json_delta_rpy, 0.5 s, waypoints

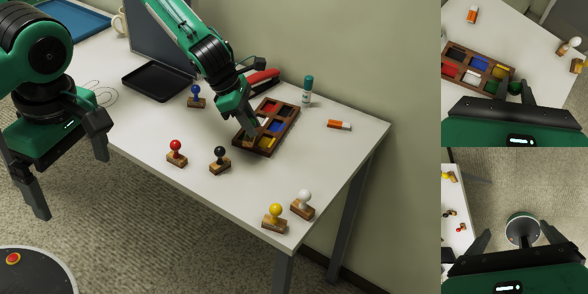R 577 36 337, 0 0 -100, 0 -100 0, 110. L 636 529 88, 49 10 -87, 21 -98 1, 26. Camera 952 -249 774, -35 66 -67, 89 45 -1

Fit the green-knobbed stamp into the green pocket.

{"right": {"position": {"x": 0.0, "y": 0.0, "z": -0.1}, "rotation": {"roll": 0.1, "pitch": 0.0, "yaw": 0.0}}, "left": {"position": {"x": -25.1, "y": 47.4, "z": -8.4}, "rotation": {"roll": -0.3, "pitch": -0.3, "yaw": -13.6}, "grip": 0.00}}
